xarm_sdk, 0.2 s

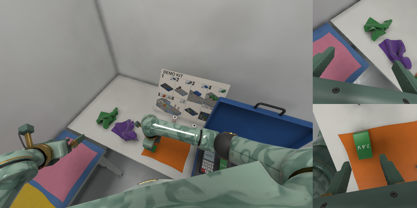R 342 -42 88, 0 -1 -100, 84 -54 0, 55. L 353 299 278, 67 0 -74, -1 -100 -1, 110. Base. Head -12 52. Camera 96 -14 749, 61 -12 -78, -20 -98 0
right.set_servo_cartesian([342.4, -42.4, 88.1, 179.9, 0.5, 57.4])
right.set_gripper_position(422)
left.set_servo_cartesian([353.4, 298.6, 277.5, -179.4, -41.8, -0.7])
left.set_gripper_position(850)
base.move(0.0, 0.0, 0.0)
head.move(-11.5, 51.6)

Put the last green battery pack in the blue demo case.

right.set_servo_cartesian([347.7, -32.1, 71.8, 179.5, 0.3, 55.3])
left.set_servo_cartesian([353.2, 298.1, 277.8, -179.4, -41.9, -0.7])
base.move(-0.1, 0.0, 0.0)
